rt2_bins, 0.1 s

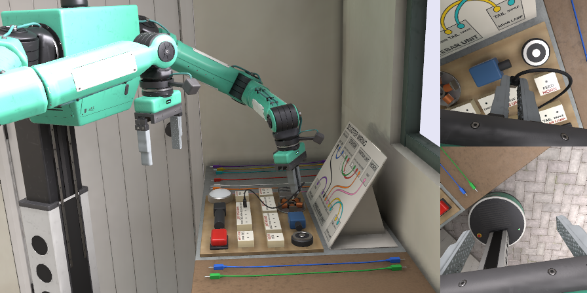R 456 -245 375, 0 0 -100, 1 -100 0, 110. L 602 206 147, 15 4 -99, -13 -99 -6, 11. Base. Camera 1026 -1109 671, -43 86 -27, 90 43 -5

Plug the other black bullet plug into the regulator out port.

0 128 128 128 128 128 128 0 119 142 128 124 134 155 255 128 128 128
